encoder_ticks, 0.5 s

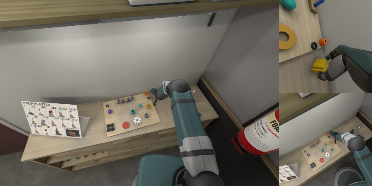R joints -15 74 78 -18 -44, 722 162 38, 38 -33 -86, 66 75 0, 27, tips 15 17 124, 16 74 125, 6 44 71. Torso joints 781. Base. Head 11 51. Camera 14 187 927, 61 12 -78, 19 -98 0
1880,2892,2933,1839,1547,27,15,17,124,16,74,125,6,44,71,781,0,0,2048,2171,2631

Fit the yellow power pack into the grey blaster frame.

1896,2899,2857,1997,1838,12,16,26,123,16,66,124,6,44,65,781,0,0,2048,2171,2631
